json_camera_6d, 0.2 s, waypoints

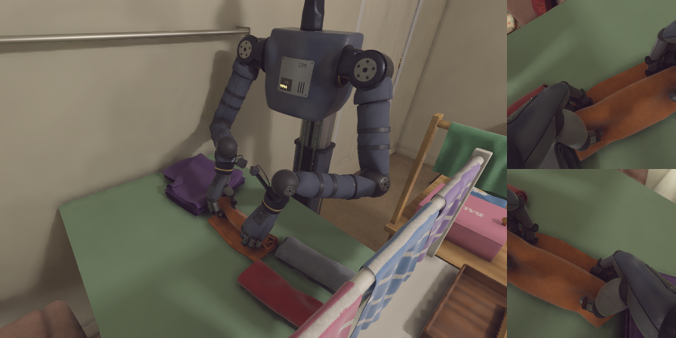R -86 144 913, 36 79 49, -73 57 -37, 27, tips 15 26 125, 21 68 125, 4 67 125, -12 68 121, -27 69 109. L 4 202 823, 5 59 81, 74 -56 37, 30, tips 14 -25 123, 21 -70 125, 5 -71 125, -12 -69 122, -27 -70 109. Base. Camera 1441, 3 -85 -53
{"right": {"position": [-0.086, 0.144, 0.913], "rotation": [0.575, 0.228, -0.786, -0.734, 0.567, -0.373], "gripper": 0.027, "thumb": [0.015, 0.026, 0.125], "index": [0.021, 0.068, 0.125], "middle": [0.004, 0.067, 0.125], "ring": [-0.012, 0.068, 0.121], "little": [-0.027, 0.069, 0.109]}, "left": {"position": [0.004, 0.202, 0.823], "rotation": [-0.672, -0.580, 0.460, 0.739, -0.564, 0.369], "gripper": 0.030, "thumb": [0.014, -0.025, 0.123], "index": [0.021, -0.070, 0.125], "middle": [0.005, -0.071, 0.125], "ring": [-0.012, -0.069, 0.122], "little": [-0.027, -0.070, 0.109]}, "base": [0.000, 0.000, 0.000]}

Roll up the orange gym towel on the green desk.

{"right": {"position": [-0.089, 0.146, 0.912], "rotation": [0.585, 0.227, -0.779, -0.745, 0.530, -0.405], "gripper": 0.035, "thumb": [0.014, 0.022, 0.124], "index": [0.022, 0.072, 0.125], "middle": [0.004, 0.071, 0.125], "ring": [-0.012, 0.071, 0.121], "little": [-0.028, 0.072, 0.109]}, "left": {"position": [0.002, 0.204, 0.821], "rotation": [-0.664, -0.583, 0.467, 0.747, -0.528, 0.403], "gripper": 0.036, "thumb": [0.014, -0.021, 0.123], "index": [0.021, -0.071, 0.126], "middle": [0.004, -0.072, 0.126], "ring": [-0.012, -0.072, 0.122], "little": [-0.027, -0.074, 0.109]}, "base": [0.000, 0.000, 0.000]}
